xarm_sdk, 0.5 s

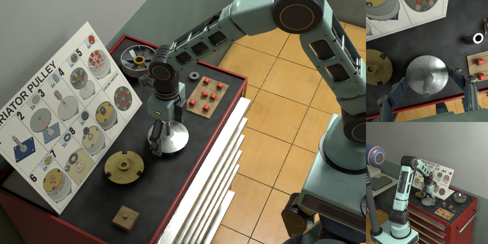R 490 127 29, 0 1 -100, 0 -100 -1, 114. Base. Camera 89 809 1085, 29 -55 -78, -89 -46 0
arm.set_servo_cartesian([489.9, 127.2, 29.0, -179.5, 0.0, -0.1])
arm.set_gripper_position(702)
base.move(0.0, 0.0, 0.0)

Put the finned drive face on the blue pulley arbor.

arm.set_servo_cartesian([490.0, 127.2, 25.1, -179.5, -0.1, -0.1])
arm.set_gripper_position(789)
base.move(0.0, 0.2, 0.0)
